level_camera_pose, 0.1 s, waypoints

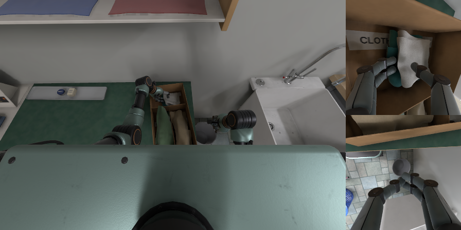R 232 613 213, -5 97 25, 0 -25 97, 0, tips 0 -4 145, 12 5 146, -12 4 146. L -59 723 457, 44 89 14, 88 -46 12, 31, tips 0 25 146, 12 -23 146, -12 -23 146. Base. Head 0 66. Camera 770, 0 91 41, 100 0 0
R558653303495597525500475597000t500500500i500500500m500500500 L485681364544589514588454512031t500500500i500500500m500500500 B500500500 E500500

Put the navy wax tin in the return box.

R558653303494597525500475597000t500502500i500498500m500499499 L485680364 B500499500 E500499
